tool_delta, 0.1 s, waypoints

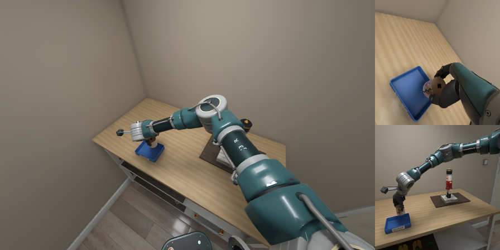R -215 596 446, 0 100 0, 0 0 100, 44, tips 15 18 124, 24 76 125, 6 78 125, -10 43 56, -22 42 51. Base. Camera 713, 0 72 69, 100 0 0

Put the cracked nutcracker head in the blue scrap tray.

R520499516500500495485t501525494i498487497m500488497r500500500l500500500 B500500500
